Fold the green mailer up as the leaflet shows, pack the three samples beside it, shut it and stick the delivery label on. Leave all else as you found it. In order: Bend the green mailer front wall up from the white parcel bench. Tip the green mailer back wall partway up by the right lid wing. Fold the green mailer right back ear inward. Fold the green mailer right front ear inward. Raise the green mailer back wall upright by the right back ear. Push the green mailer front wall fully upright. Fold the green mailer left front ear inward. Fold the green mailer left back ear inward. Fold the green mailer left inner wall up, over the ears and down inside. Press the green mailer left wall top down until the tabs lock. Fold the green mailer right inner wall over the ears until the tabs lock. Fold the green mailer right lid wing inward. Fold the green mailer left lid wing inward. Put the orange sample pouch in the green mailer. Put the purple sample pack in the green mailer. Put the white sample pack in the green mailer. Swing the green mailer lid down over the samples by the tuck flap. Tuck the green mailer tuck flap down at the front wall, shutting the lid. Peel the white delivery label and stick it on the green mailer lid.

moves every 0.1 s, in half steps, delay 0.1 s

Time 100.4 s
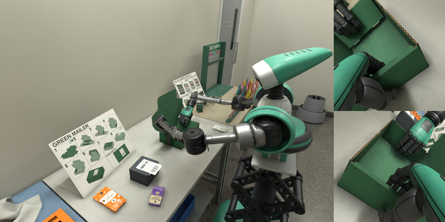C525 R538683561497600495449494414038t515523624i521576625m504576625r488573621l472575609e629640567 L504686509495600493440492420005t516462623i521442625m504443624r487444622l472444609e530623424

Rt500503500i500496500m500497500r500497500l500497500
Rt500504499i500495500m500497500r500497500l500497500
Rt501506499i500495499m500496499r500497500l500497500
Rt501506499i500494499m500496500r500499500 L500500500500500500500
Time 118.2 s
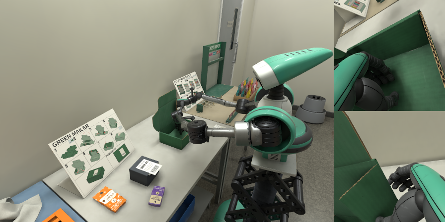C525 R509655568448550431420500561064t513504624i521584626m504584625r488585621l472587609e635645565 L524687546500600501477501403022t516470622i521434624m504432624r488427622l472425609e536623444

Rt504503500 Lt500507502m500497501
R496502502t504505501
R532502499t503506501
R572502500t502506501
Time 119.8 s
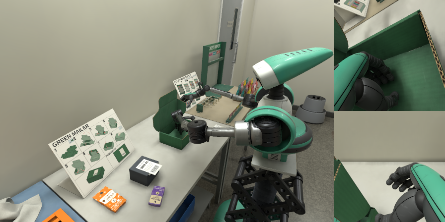C525 R532653585454565440421500561052t515513625i521580626m504579625r488580621l472580609e653638573 L524686545500600500477500403033t515476624i521428625m504428625r488426622l472424609e536622443

R525502478512490493500t500507500i500493500m500497500r500494500l500496500 L508420473500494500500t500517501i500486501m500487501r500489500l500489500
R536500467516488491500t500510498i499495499m500497499r500495500l500496500 L506390454500486500500t500512500i500490500m500490500r500490500e464434437
R546500461517486488500t500500499i500497500m500498500r500499500 L504386437500480500500l500495500e467426423
R549502457519484488500t500501500i500497500m500499500r500498500 L499392431499476498500
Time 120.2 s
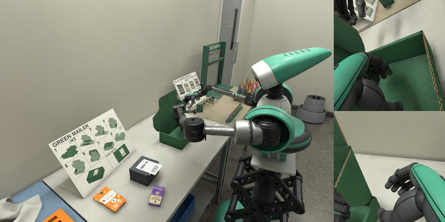C525 R539653579463573443416499555037t515522624i521573625m504574625r488574621l472575609e659635575 L525667538499600501486500401058t515490625i521417625m504416626r488416622l472414609e529610431

R545502452522478486500t501515497i500490498m500496499 L476414423500468489500
R539502448525472487500t500500501i500499500m500499500 L449442413503460481500
R526500445527466491500t500505500i500498500m500498500 L425468406506452473500e496494399
R515496444527460493500t499493502i500505501 L412486403508450468500e504502403
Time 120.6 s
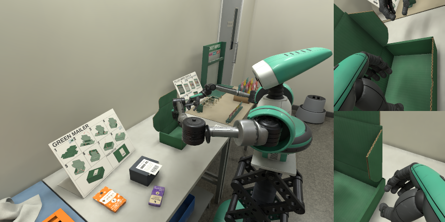C525 R548654568481586454406498534030t515526624i521569625m504572625r488573621l472574609e663631576 L514653518513599506518504402060t515491625i521416625m504416626r488415622l472413609e527605411

R508496442526458495500 L406496403507450466500e511510408
R506494443526458495500t500496500 L406498403508450468500e515512418
R506498443526458495500 L404498408512446467500e517512428
R506496443527458497500 L402498418515444465500e519512437
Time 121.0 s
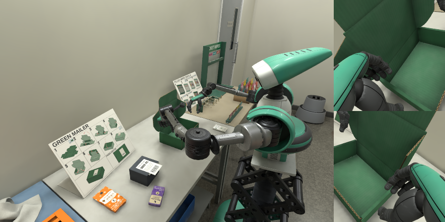C525 R550653556496595468400497504035t515522624i521572625m504571625r488573621l472574609e658631576 L495653499531592523554503416060t515491625i521416625m504416626r488415622l472413609e530607393

R506496447523462497500 L395498443525438463500e513516460
R504496455520468496500 L392500470534434462500e508520479
R503498466516474497500 L408500489534442468500
R500498474513480499500 L433500501527454476500
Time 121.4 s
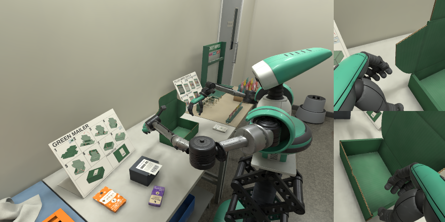C525 R551653548503598482402500481035t515522624i521572625m504571625r488573621l472574609e652632576 L475652494535575556584501447060t515491625i521416625m504416626r488415622l472413609e532610387

R482502469512480502500 L461500506518474486500
R459506455512476503500 L482500510508490494500
R431512436518466505500 L490504513506498498500
R411514425521460508500 L487504516506500498500
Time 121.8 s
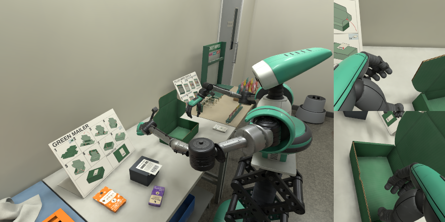C525 R543654540503600491406500465035t515522624i521572625m504571625r488573621l472574609e640634574 L471652496534569564589500453060t515491625i521416625m504416626r488415622l472413609e531613389

R393512433517464508500 L484504518507500497500
R384514454509474507500 L483504522509500496500
R398544474504480505500 L481504526511500495500
R421580488501486502500e444508456 L480504528511500495500
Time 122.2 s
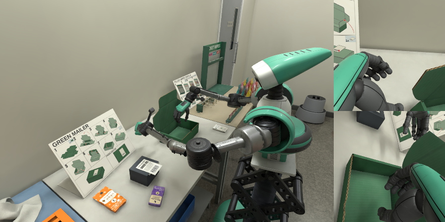C525 R521659529501600500416501446035t515522624i521572625m504571625r488573621l472574609e617634563 L467653500536564568588500453060t515491625i521416625m504416626r488415622l472413609e530616395

R448606496501490502500 L478504529513500494500
R468612501501492502500 L478504529513500494500
R483594501499494503500 L479506527510500493500
R490566502 L481502526509498496500
